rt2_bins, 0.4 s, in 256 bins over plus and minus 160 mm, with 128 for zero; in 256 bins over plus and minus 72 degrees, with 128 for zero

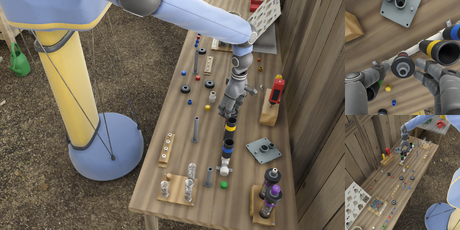R 831 -392 145, 1 0 -100, -57 -82 -1, 54, tips 0 -39 177, 15 37 178, -15 37 178. Base. Camera 720 -1337 1019, -11 70 -70, 99 16 0

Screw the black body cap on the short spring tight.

0 128 128 128 128 128 116 181 128 132 128 128 123 127 128 124 128 128 128 128
